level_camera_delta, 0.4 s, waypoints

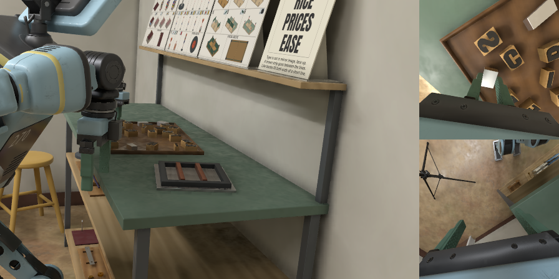R -202 292 904, 0 100 0, 5 0 100, 110. L -358 372 1883, 0 100 1, 91 1 -42, 29. Base. Camera 410, 2 22 98, 100 -8 0

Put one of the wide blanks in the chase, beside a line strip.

R500500500 L516463474500500500471 B499500500
